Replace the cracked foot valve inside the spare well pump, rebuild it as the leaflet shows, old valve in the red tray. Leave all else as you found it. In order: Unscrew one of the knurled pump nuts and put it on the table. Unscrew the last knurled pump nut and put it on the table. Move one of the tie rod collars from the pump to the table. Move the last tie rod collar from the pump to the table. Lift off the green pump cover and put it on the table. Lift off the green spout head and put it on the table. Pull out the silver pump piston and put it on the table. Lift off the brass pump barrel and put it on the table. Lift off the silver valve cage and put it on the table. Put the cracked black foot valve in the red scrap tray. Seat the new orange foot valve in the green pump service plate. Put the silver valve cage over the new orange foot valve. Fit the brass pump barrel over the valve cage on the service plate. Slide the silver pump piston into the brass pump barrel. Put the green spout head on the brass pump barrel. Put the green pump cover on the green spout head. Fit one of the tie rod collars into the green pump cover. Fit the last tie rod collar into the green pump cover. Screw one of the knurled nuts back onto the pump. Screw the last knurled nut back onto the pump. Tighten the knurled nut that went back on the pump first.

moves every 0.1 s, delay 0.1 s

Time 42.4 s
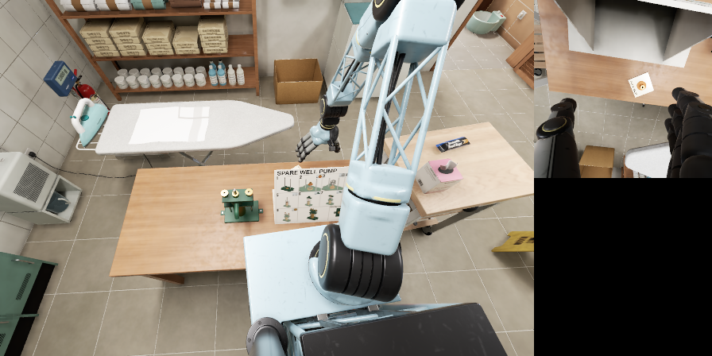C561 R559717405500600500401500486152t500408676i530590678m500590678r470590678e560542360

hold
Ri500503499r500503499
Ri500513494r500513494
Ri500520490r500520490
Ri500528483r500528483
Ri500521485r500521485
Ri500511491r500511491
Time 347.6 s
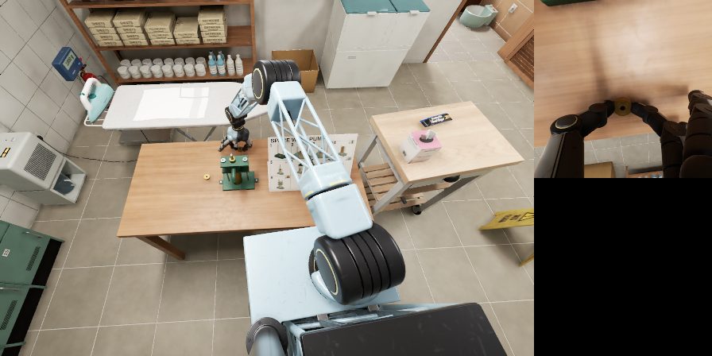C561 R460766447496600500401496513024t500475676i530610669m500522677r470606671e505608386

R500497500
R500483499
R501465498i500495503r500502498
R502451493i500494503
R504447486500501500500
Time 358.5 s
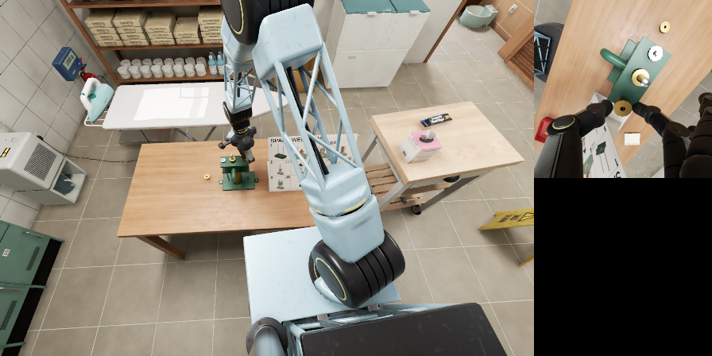C561 R474713396500600500433500574031t500471676i530623658m500525678r470623659e501541349

R500500500500460500500t500501500i500501499m500500501r500502498
R500500499500481500500t500500501m500498500
R500500499500495500500t500504499i500500501m500492497r500499501
Rt500509497i500493506m500485494r500492506
Rm500485495r500493506
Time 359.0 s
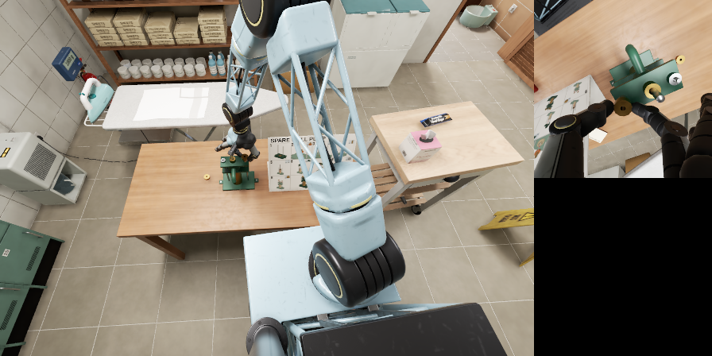C561 R474713396500600500411500545026t500474675i530621660m500523677r470621660e505541352

R501499500500514500500t500509497i500492506m500485495r500492506
R500499500500535500500i500492506r500492506
R500499500500550500500t500507498i500492505m500487496r500492505
R500499500500555500500t500508497i500492505m500485495r500492505
R500499500500555500500t500509497i500492505m500484494r500492505
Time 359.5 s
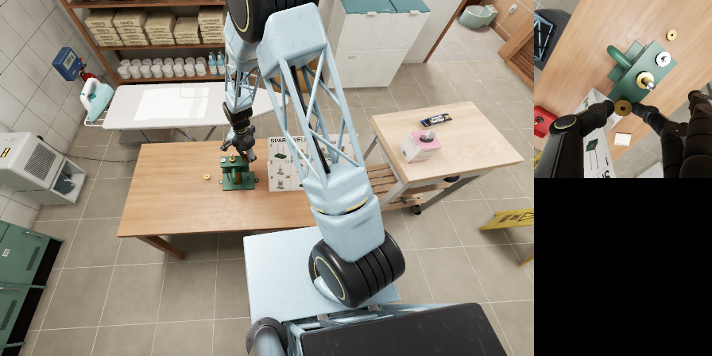C561 R474713396500600500453500588025t500474675i530608670m500523677r470608669e498541348

R500499500500555500500i500492504m500484495r500492504
R500499500500555500500t500504499i500498501m500492498r500498501
R500499500501554500500t500499500i500505497m500501500r500505497
R500499500501527500500
R500499500500485500500i500504498m500501500
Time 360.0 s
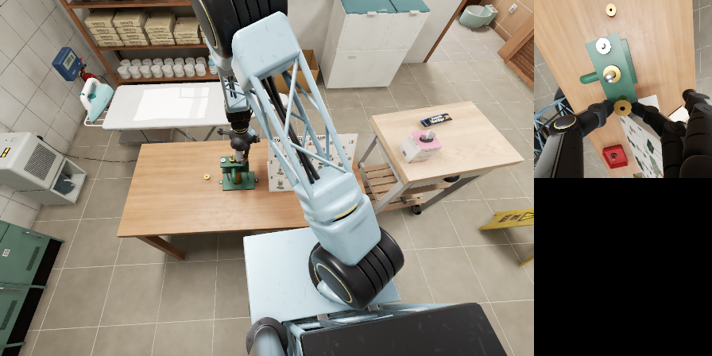C561 R474713396500600500536500593028t500473675i530607670m500524678r470607670e488542342

R501500500500455500500t500499500m500501500
R501500500500445500500t500498500m500501500
R500500499500444500500t500498500m500501500
R500500500500445500500i500507495m500501500r500507495
R501500500500445500500t500503500i500517487m500497500r500516488e520500512
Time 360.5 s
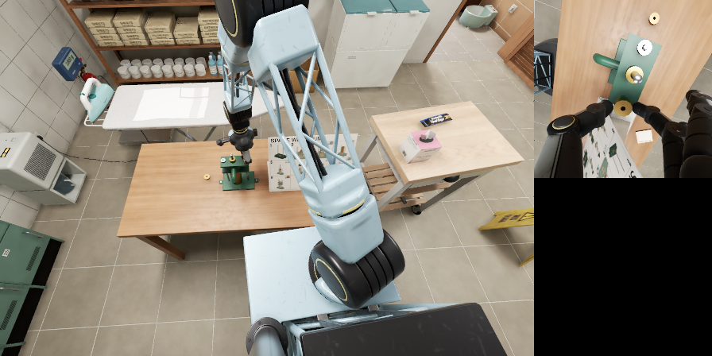C561 R473713396500600500449500586032t500471675i530609669m500526678r470610668e499540348

R501500500499446500500m500496500
R500500499499473500500
R500501500500515500500t500499500m500498499
R500500500500545500500t500503499i500499501m500492497r500498502
R500500500500555500500t500508498i500494505m500485495r500493506
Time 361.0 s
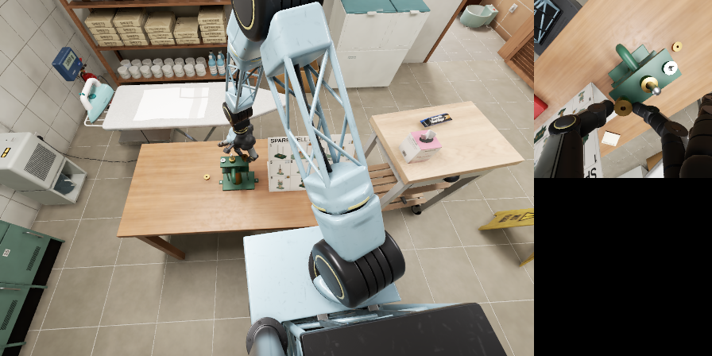C561 R473713396500600500436500577029t500472675i530625657m500524678r470624658e500541349

R501500500500556500500t500511497i500492507m500483494
R501499500500555500500t500509497i500493506r500493506
R501499500500554500500t500504499i500499500m500493498r500500501
R501499500501554500500t500499500i500505496m500501500r500504496
R501499500501527500500t500499500r500505496
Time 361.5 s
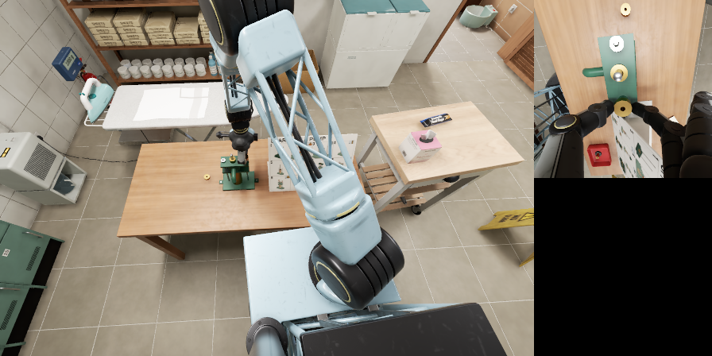C561 R474713396500600500529500596028t500473676i530616664m500524678r470617664e488542342

R500500500500485499500t500499500m500501500
R501500500500455499500t500499500m500501500
R500500500500445500500t500498500
R500499499500445500500
R500500500500445500500t500499500i500503497r500504496
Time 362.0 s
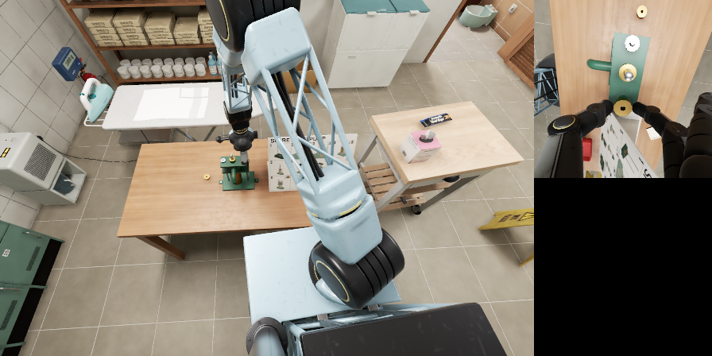C561 R474713396500600500467500594032t500471676i530621660m500526678r470621660e495541347

R500500500499445500500t500504500m500496500
R501500500499446500500i500503497
R501500500500460500500t500504500m500496500
R500500500500481500500t500501500m500497499r500503497
Rt500505498i500501499m500489496r500501499
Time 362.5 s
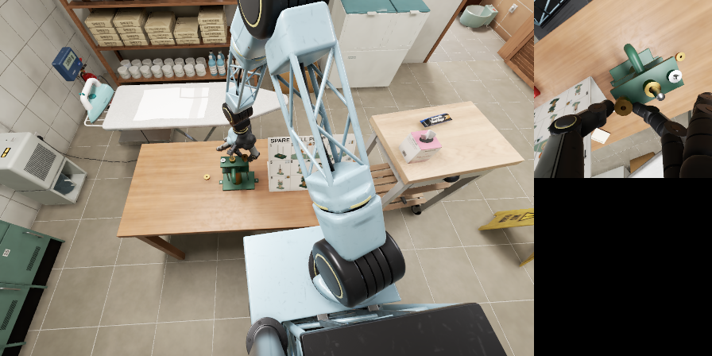C561 R473713396500600500411500545028t500473676i530621660m500525678r470621661e505541352

Rt500509497i500496503m500484494r500496503
Ri500493506r500493505
R500500499500514500500i500493505r500493505
R500500499500535500500t500510497i500495504m500484495r500496503
R500499500500550500500t500510497i500496503m500483495
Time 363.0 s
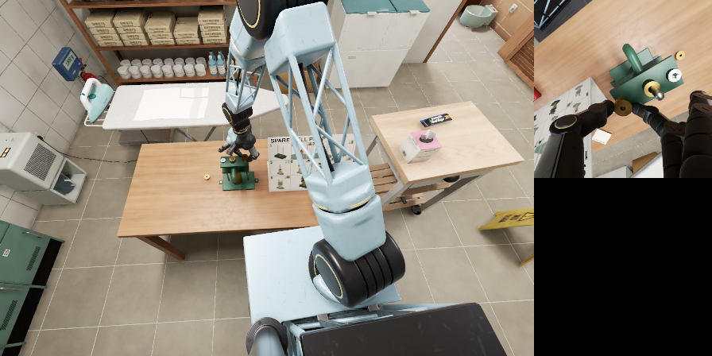C561 R473713396500600500423500564025t500474675i530611668m500523677r470607671e502541351

R500499500500554500500i500494504r500501499
R500499500501555500500i500497502m500483494
R500499500501555500500m500484494
R500499500500554500500t500505499i500502499m500492498
R500499500500554500500t500500499m500500501
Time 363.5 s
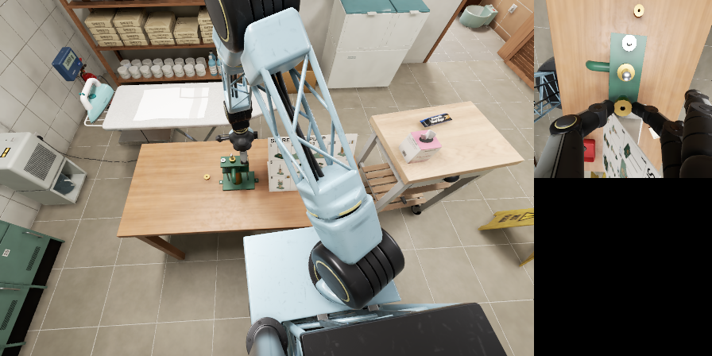C561 R474713396500600500510500599025t500474676i530608670m500523678r470604673e491541344

R500499500500527500500t500499500m500501500
R500500500501485500500r500505497
R501500500500455500500t500499500m500500499
R501500500500445500500t500498500m500501499
R500500500500444500500t500497500m500503500e521499512
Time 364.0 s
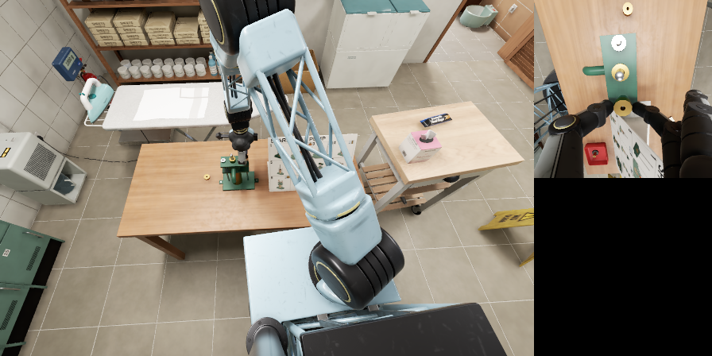C561 R473713396500600500486500599030t500472676i530608670m500525678r470608671e493541345

R500500500500445500500t500499500i500505497m500501500r500504497
R500500500499446500500t500504500i500517487m500496500r500517487
R501500500499446500500
R501500500500473500500m500496500
R500500499500515500500t500501499m500496498r500506495
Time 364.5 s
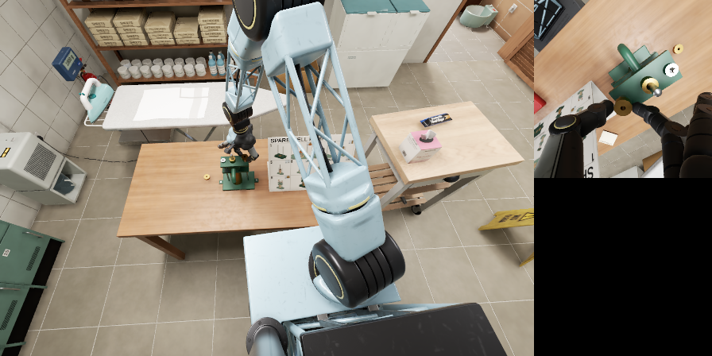C561 R473713396500600500416500554028t500474676i530622659m500525678r470622660e503541351

R499500499500545500500t500505498i500499501m500489496r500499500
R500500500500555500500t500509497i500494505m500482494r500494505
R500500500500556500500i500491508m500483494r500492506
R500499500500555500500t500510497i500491507r500493505
R500499500501555500500t500505499i500499501m500493498r500499501
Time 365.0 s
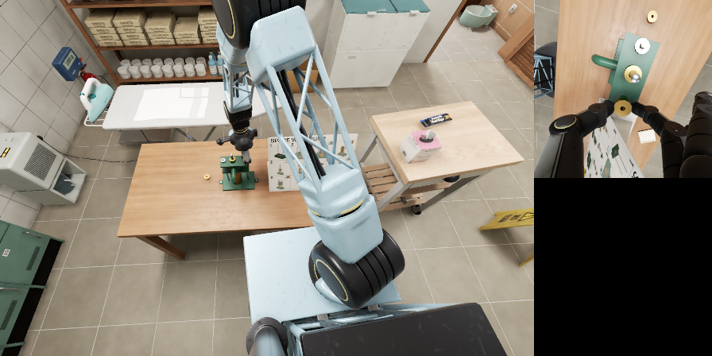C561 R474713396500600499490501600026t500474675i530615666m500523677r470615665e493541345

R500499500501554500500t500499500i500506495m500501500r500505496
R500499500500527500500
R500500500500485500500t500499500i500506495m500501500
R501500500500455500500t500499500
R501500500500445500500t500498500m500501500
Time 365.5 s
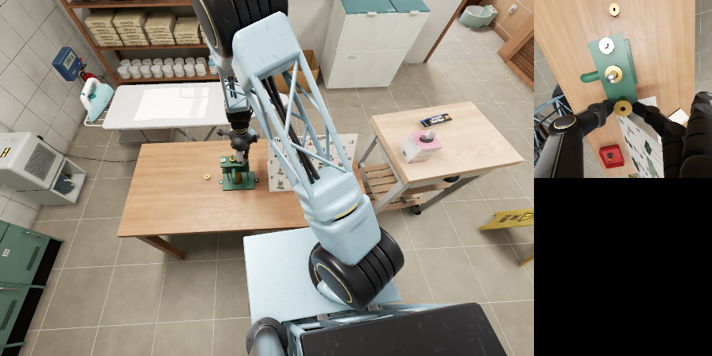C561 R473713396500600500506500600029t500472676i530618663m500525678r470620661e491541344

R501500500500445500500t500498500m500502500
R500500500500445500500t500499500i500504496m500501500r500505496
R500500500500445500500t500504500i500506495
R500500500500446500500
R500500500500460500500t500504500
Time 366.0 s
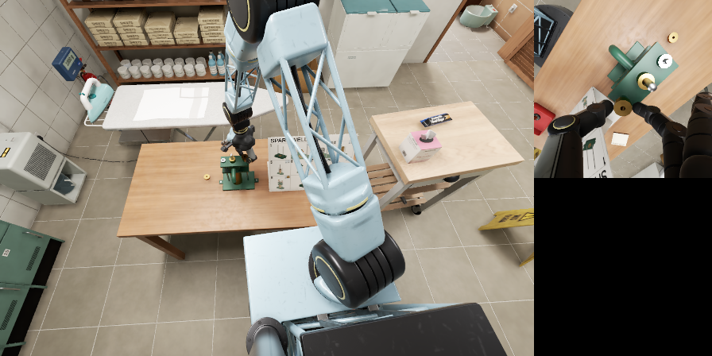C561 R473713396500600500415500553030t500473676i530622659m500526678r470625657e503541351

R500500500500481500500t500501499i500503497m500496499r500499500
Rt500506498i500499501m500489497r500496503
R500500500500500500500t500510497i500494505m500483495r500493506
Rt500511497i500492507m500484495r500492506
Rt500512497i500491507m500484495r500492506
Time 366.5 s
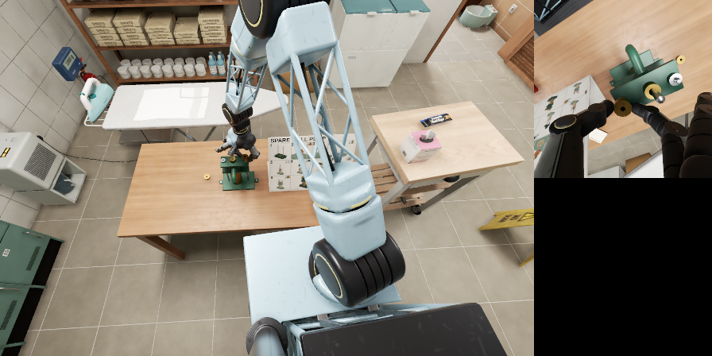C561 R473713396500600500411500545027t500474676i530618663m500524677r470619662e505541352

R501499500500514500500t500512496i500492506r500492506
R501499500500535500500i500495504r500492505
R500499500500550500500m500483494r500492505
R500499500500555500500i500499501r500492505
R500499500500555500500r500492505
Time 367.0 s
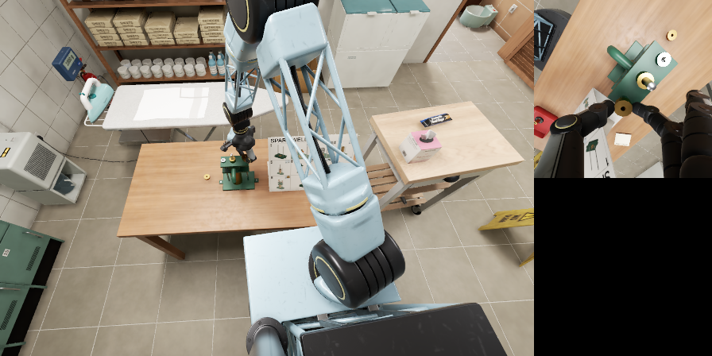C561 R474713396500600500453500588026t500474676i530609670m500524678r470606670e498541348

R500499500500555500500t500510497r500492504
R500499500500555500500t500505499m500492498r500499500
R500499500500554500500t500500499i500502499m500500501r500505497e474503484
R501499500500527500500t500499500m500501500
R500499500501485500500
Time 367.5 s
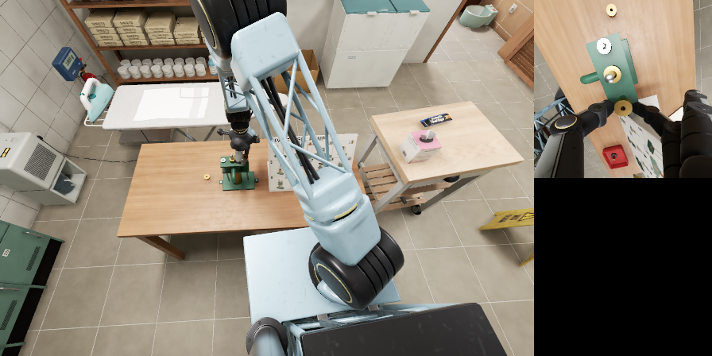C561 R474713396500600500536500593030t500473676i530608670m500526679r470605671e487542342

R501500501500455500500t500499500m500500499
R501500500500445500500t500498500m500501500
R501500500500444500500t500497500m500502500
R500500500500445500500t500499500i500504497m500501500r500508495
R501500500500445500500t500504500i500516487m500496500r500519487
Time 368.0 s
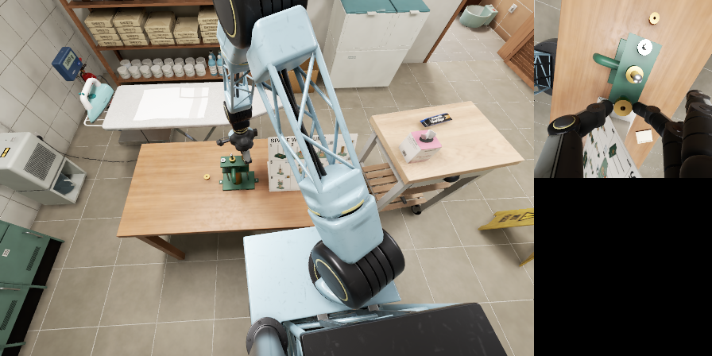C561 R474713396500600500449500586033t500471676i530610669m500527678r470608669e498541348

R500500500500446500500t500505500
R500500500500473500500t500505500m500496500
R500500500499515500500t500504499i500502498m500494498r500501499
R500500500500545500500t500507497i500495505m500487495r500497503
R500500500500555500500t500510496i500493506m500482493r500493506
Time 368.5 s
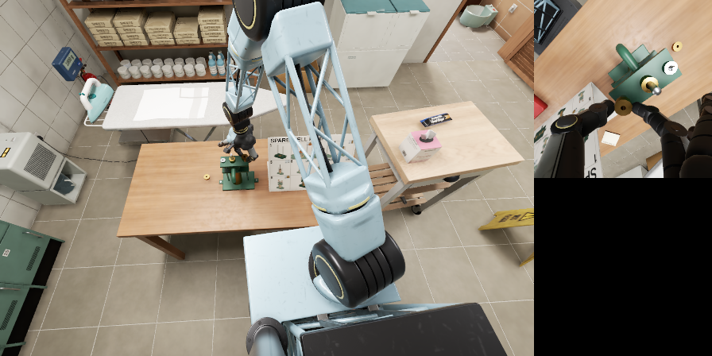C561 R474713396500600500436500577025t500475676i530622659m500523678r470622660e500541349

R500499499500556500500i500492506m500484494r500491507
R500499500500555500500t500510497i500493505m500484495r500492506
R500499500500555500500t500505499i500499501m500492498r500499501
R500499500501554500500t500499500i500505496m500501500r500506495
R500499500501527500500i500505496
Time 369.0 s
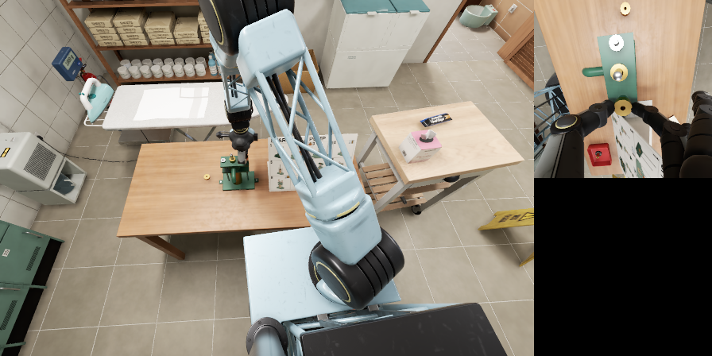C561 R474713396500600500529500596026t500474676i530616664m500523678r470616665e488542343

R500499500500485500500t500499500m500501500
R501500500500455500500
R501500500500445500500t500498500m500501500r500501500
R500500500500444500500t500497500m500503500
R499500500500445499500t500499500i500504496m500501500r500502498
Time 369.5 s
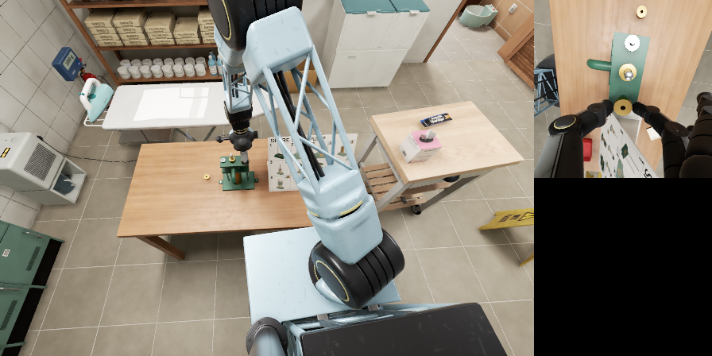C561 R474713396500600500467500594031t500471676i530620661m500526678r470620661e496541347

R500500500500446500500t500505499i500503497m500493498r500503497e519500511
R501500500499446500500t500510497i500496503m500486496r500501499
R501500500499459500500t500501500i500503498m500500501r500506495
R501500500500480500500t500502499i500502499m500496499r500505495
Rt500506498i500497503m500489497r500502498
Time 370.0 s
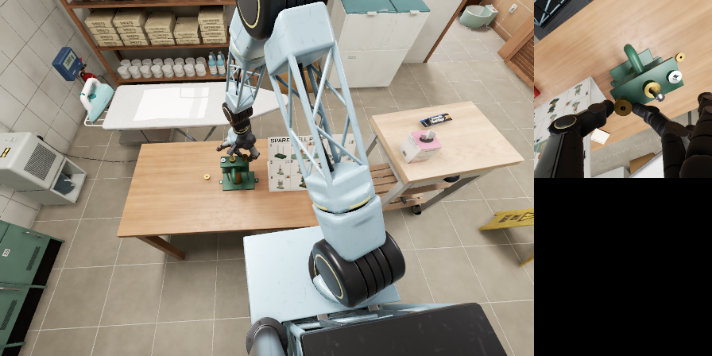C561 R473713396500600500411500545029t500473676i530623658m500525678r470621660e504541351

Rt500511497i500493506m500482494r500495504
Ri500492506m500483494r500493505
R500500500500514500500t500511497i500492506m500483494r500494505
R500500500500535500500i500492506r500496503
R500500500500550500500i500492505
